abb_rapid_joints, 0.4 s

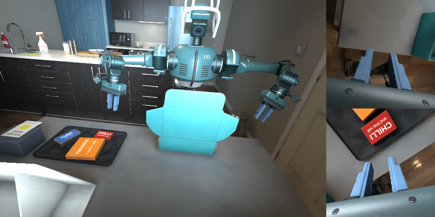R joints 82 77 -75 112 81 -93 57, 427 -394 140, 17 -10 -98, -39 -92 3, 26. L joints 69 91 -68 123 104 -63 32, 387 310 134, 27 -42 -87, 0 -90 44, 26. Torso joints 336. Base. Camera 1048 -106 477, -89 -6 -46, -10 99 5
T_ROB_R: MoveAbsJ [82.0,77.3,-74.7,112.4,80.9,-92.9,56.9], vmax, fine, tool0;
T_ROB_R: g_MoveTo 26.1;
T_ROB_L: MoveAbsJ [68.6,91.1,-68.2,122.9,104.3,-63.1,32.3], vmax, fine, tool0;
T_ROB_L: g_MoveTo 26.1;
Set_torso [336.3];
Set_base [0.0,0.0,0.0];

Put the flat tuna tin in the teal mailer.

T_ROB_R: MoveAbsJ [80.7,77.1,-74.3,101.5,80.1,-90.4,46.2], vmax, fine, tool0;
T_ROB_R: g_MoveTo 66.1;
T_ROB_L: MoveAbsJ [68.6,91.0,-68.2,122.9,104.2,-63.2,32.4], vmax, fine, tool0;
Set_base [0.3,0.0,0.0];
